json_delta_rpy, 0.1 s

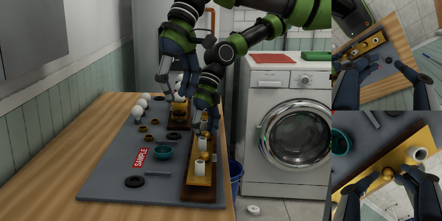R 378 39 74, 0 -1 -100, -53 -85 1, 39, tips 0 -25 146, 12 38 148, -12 24 147. L 436 287 271, 0 0 -100, 57 82 0, 33, tips 0 25 145, 12 -25 147, -12 -25 147. Base. Camera 373 971 470, 12 -94 -33, -99 -13 -1

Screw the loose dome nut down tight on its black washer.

{"right": {"position": {"x": 0.4, "y": -0.1, "z": 0.3}, "rotation": {"roll": 0.1, "pitch": 0.1, "yaw": 4.6}, "grip": 0.26}}
